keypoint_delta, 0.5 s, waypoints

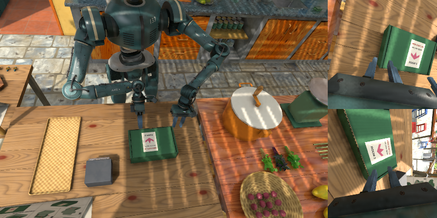R -20 881 506, 12 74 -66, 13 -67 -73, 30. L 181 886 525, -11 93 -35, -97 -18 -18, 30. Base. Camera 1023, 10 81 57, 99 -12 0

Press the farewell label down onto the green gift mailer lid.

R455475509495521522503481478 L525475524471495494529505505 B500500500
